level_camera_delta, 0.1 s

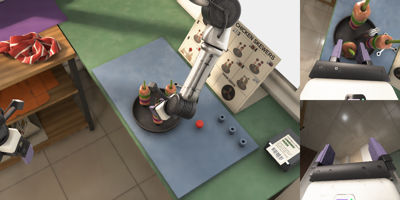R -372 823 371, 0 100 0, 99 0 -13, 94. L 34 1076 676, -43 77 48, 74 0 67, 39. Base. Camera 1219, 0 84 55, 100 0 0

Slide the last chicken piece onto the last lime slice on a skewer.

R500500500 L500500500500500500516
